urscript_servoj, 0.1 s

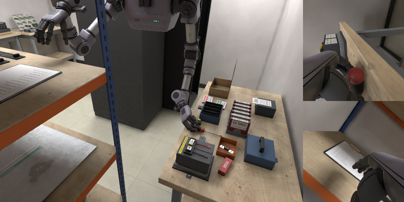R joints 38 23 123 -155 106 -170, 536 -224 543, 26 -1 -97, 97 5 26, 96, tips 15 -12 123, 26 105 124, 5 106 125, -16 106 122, -40 102 103. L joints -32 2 71 -106 -41 71, 208 371 20, 3 82 -57, -100 3 0, 43, tips 15 -17 124, 23 -76 125, 5 -76 125, -11 -40 66, -27 -37 60. Torso joints 749. Base. Camera 1144 476 755, -79 -33 -52, -39 92 0
servoj([0.6693, 0.4033, 2.1436, -2.7103, 1.8584, -2.9640]) # right
rq_move(0) # right
set_thumb([0.015, -0.012, 0.123]) # right
set_index([0.026, 0.105, 0.124]) # right
set_middle([0.005, 0.106, 0.125]) # right
set_ring([-0.016, 0.106, 0.122]) # right
set_little([-0.040, 0.102, 0.103]) # right
servoj([-0.5644, 0.0402, 1.2436, -1.8444, -0.7215, 1.2367]) # left
rq_move(139) # left
set_thumb([0.015, -0.017, 0.124]) # left
set_index([0.023, -0.076, 0.125]) # left
set_middle([0.005, -0.076, 0.125]) # left
set_ring([-0.011, -0.040, 0.066]) # left
set_little([-0.027, -0.037, 0.060]) # left
set_torso([0.749])
set_base([0.000, 0.000, 0.0000])

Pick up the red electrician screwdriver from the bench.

servoj([-0.5629, 0.0410, 1.2400, -1.8439, -0.7189, 1.2387]) # left
set_thumb([0.015, -0.018, 0.124]) # left
set_middle([0.005, -0.075, 0.125]) # left
set_little([-0.027, -0.038, 0.060]) # left
set_base([0.000, 0.000, 0.0001])
